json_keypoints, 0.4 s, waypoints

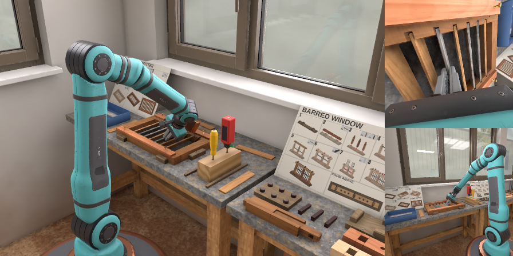R 594 -135 33, 37 52 -77, 44 63 64, 6. Camera -942 -546 797, 90 17 -41, 18 -98 -1
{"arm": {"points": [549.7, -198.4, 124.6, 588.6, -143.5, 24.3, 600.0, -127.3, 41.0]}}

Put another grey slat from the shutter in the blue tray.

{"arm": {"points": [542.4, -208.9, 140.6, 582.6, -152.2, 42.2, 591.4, -139.7, 55.0]}}
